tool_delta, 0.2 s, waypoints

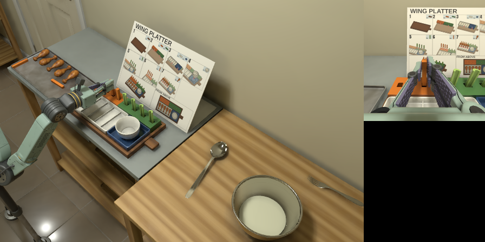R -294 918 1048, 65 15 74, 75 0 -66, 11. Base. Camera 1035, 0 74 68, 100 0 0

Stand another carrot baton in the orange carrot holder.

R497500500500498500496 B500499500
